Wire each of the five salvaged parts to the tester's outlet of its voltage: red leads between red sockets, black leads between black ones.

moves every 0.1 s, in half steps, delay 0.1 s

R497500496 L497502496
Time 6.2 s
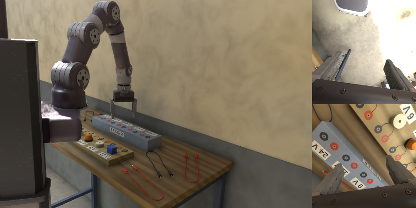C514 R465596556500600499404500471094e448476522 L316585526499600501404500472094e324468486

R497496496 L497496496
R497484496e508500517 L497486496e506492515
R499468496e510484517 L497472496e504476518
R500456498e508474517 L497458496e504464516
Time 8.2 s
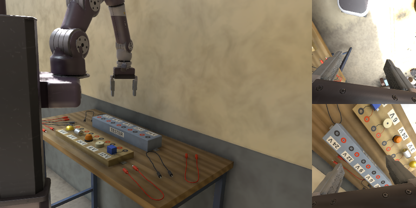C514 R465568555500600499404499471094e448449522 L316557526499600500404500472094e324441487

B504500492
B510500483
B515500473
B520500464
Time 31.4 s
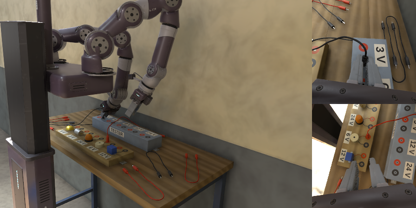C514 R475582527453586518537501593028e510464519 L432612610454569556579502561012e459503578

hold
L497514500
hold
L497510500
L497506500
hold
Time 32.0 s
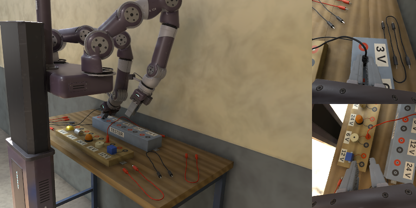C514 R475582527453586518537501593028e510464519 L432612610454569556579502561012e459503577

hold
L497502500496500499510
L499498499
L501488493
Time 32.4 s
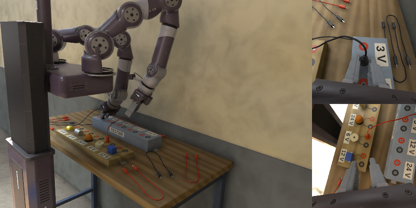C514 R475582527453586518537501593028e510464519 L432612610455570555579503561022e459502578

L509474486499500499505
R496498499 L516456479
L517444475
L510452484499498499500
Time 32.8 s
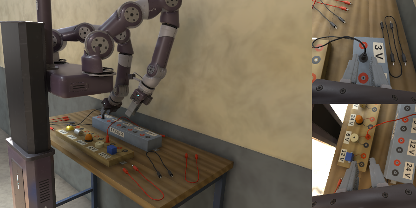C514 R475582527453586518537501593028e510464519 L435605607455571555579503561027e459497575

L501464499499494496500
L496464507496484487500
L496460510494474480500
L493462513493472476500
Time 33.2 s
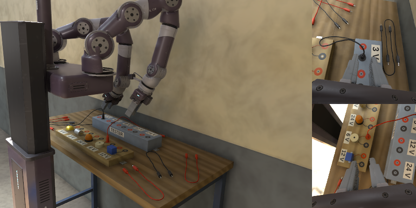C514 R475582527453586518537501593028e510464519 L436596606456575549574499567027e456486576

L490468516493472476500
L489478517492470477500
L489488520492470477500
L489494523493472476500
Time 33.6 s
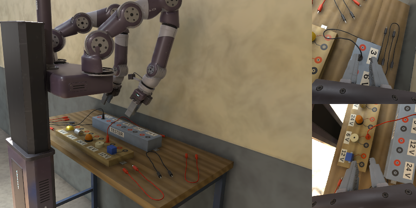C514 R475582527453586518537501593028e510464519 L434590609461585535557492582027e450473585

L487496521493472476500
L486496520493472476500
L486496520493472476500
L487496521493470476500
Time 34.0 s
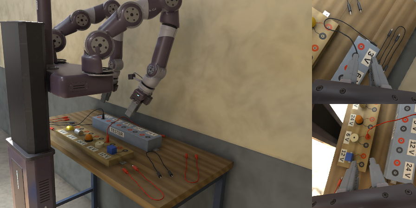C514 R475582527453586518537501593028e510464519 L432589614471593523536488593027e443468596

L489496520492470475500e462482549
L486496520492472475500e459484549
L487496521493472476500
L486496523493472476500
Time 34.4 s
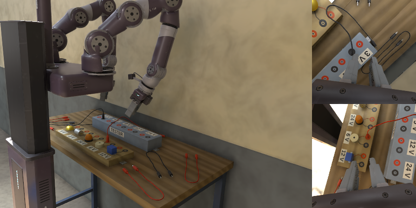C514 R475582527453586518537501593028e511464519 L430589620487598512510490599027e432463609

L486496520493472476500
L484498518493472476500
L483502520493472476500
L483510520493472476500
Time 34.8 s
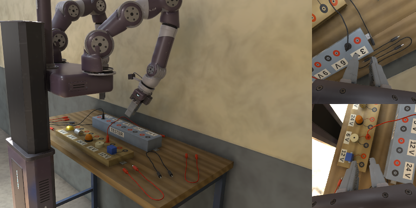C514 R474582527453586518537501593028e511464519 L427589625503600505487495599027e416463612

L484518518492472477500
L484528518492470477500
L484538518492470475500
L483546517492472475500
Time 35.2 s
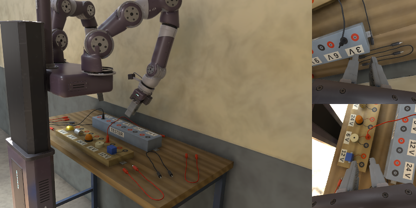C514 R475582527453586518537501593028e511464519 L424595629521598501466506594027e403471612

L483550517493472476500
L486554514493472476500
L489556511493472476500
L489554508493470476500e467566524
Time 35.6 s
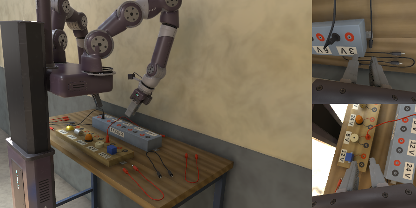C514 R474582527453586518537501593028e511464519 L422605633536593501451518586027e396482614

Re499500501 L490548507494472477500e470560530
L491538506496478482500e477548525
L493526501497486489500
L496514499499492496500
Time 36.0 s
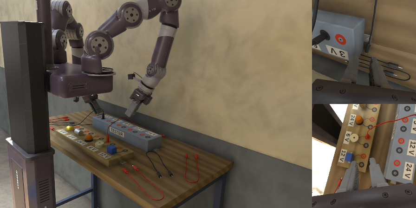C514 R474582528453586518537501593028e510464519 L420614635549587505440530574027e389495620

hold
hold
hold
hold
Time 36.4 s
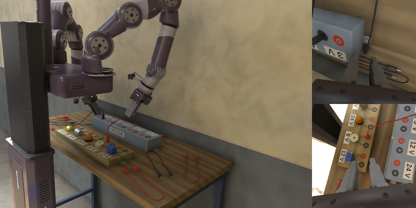C514 R474582527453586518537501593028e510464519 L420616635550587506439530573027e388497620

hold
hold
L500500497
hold
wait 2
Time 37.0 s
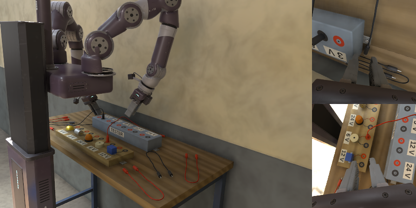C514 R474582527453586518537501593028e510464519 L420616634550587506439530573027e389498620

L482514482504504510490e504506496
L465532465511506520500e509512486
Re501500501 L462540456511506523500e507522479
L466540455508506517500e506526480
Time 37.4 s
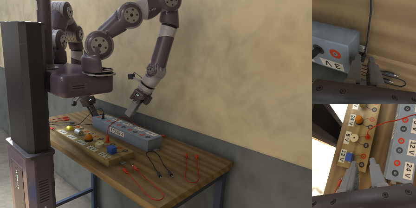C514 R474582527453586518537501593028e510464519 L415621630542590509439521576017e389499619

Re501500501 L473534462504504510500e500526489
L477526472503500506500e497524497
L486518486e499518504
Re500500500 L494512494e501512507
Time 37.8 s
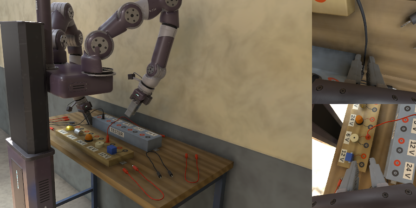C514 R474582527453586518537501593028e510464519 L410628623536593511439514578017e389504617

L499506499
hold
hold
L500502500500500500484
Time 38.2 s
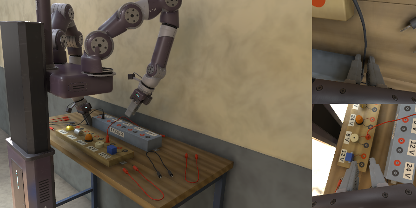C514 R474582527453586518537501593028e511464519 L410629623535593511439514578016e389506618

hold
hold
hold
hold
hold
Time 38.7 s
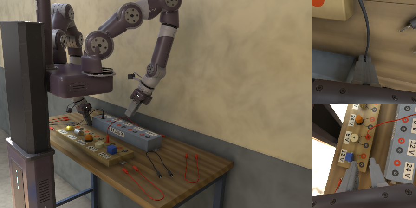C514 R474582527453586518537501593028e510464519 L410629623535593511439514578002e389506618

R503498506500498494500 L499490499
R508498511499494487500 L499480499
R515496524497492480500e486490514 L492472503499494499500e496474513
R524496535494490475500 L482470510499486499500e490472521
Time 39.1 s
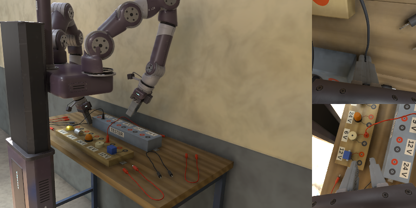C514 R477582530460590516534499594028e507461523 L409625623535593512437514577002e389503618

R531498551493488470500e469482537 L467476518500476500500e476478518
R538502564496486470500 L455488525500468500500
R546508572496486470500 L452498528500464500500
R549518578494488472500 L456510524500466500500
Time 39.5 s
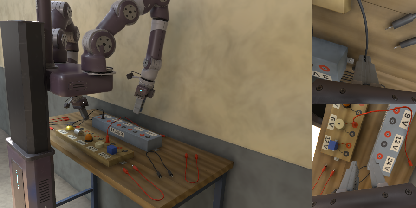C514 R484583541476597509525497597028e500458534 L402622627533593518424515564002e384500621

R552528578494490472500 L469516517501474501500
R553536579497490472500 L480520508501482501500
R553544579497488472500 L490518504
R552548578496488470500 L497514500500496500500
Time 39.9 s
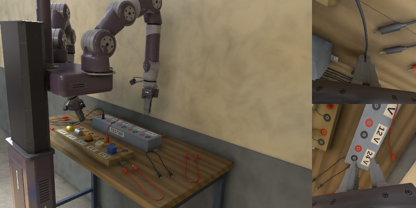C514 R496592561499600504514497599028e491465551 L396627631529593523414514550002e379504621

R549554575496488470500e472564545 L500510497e503512514
R548558571497488469500 L499506499
R544558564497488469500 L500502497
R535556552497488472500 L500500497
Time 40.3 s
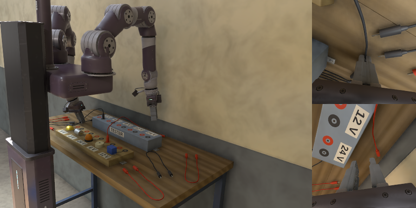C514 R505604576520598501505498600028e485481560 L396629631529593523414515549002e379506623

R528552540497488472500
R523546531497488472500
R515536521499490476500e479552521
R508526511500492483500
